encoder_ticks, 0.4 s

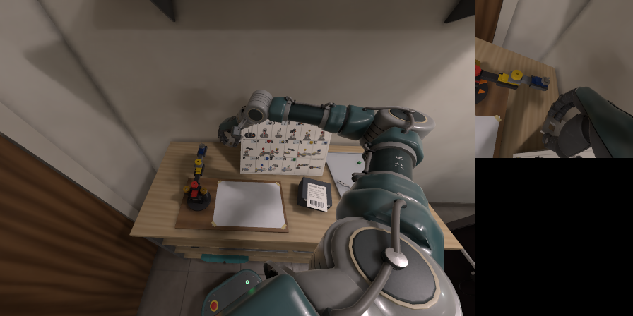R joints 79 71 -84 111 75 -52 13, 536 -240 232, 2 -4 -100, 87 49 0, 26, tips 15 27 124, 23 68 125, 6 68 126, -10 42 56, -22 41 51. Torso joints 769. Base. Head -29 50. Camera 120 -43 686, 56 -31 -77, -49 -87 0
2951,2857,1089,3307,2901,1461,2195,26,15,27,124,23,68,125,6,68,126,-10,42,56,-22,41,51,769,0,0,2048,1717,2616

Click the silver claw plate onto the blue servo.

2962,2672,1114,3112,3076,1438,1880,12,17,55,114,22,54,121,5,53,120,-11,42,56,-21,40,52,769,0,0,2048,1718,2616
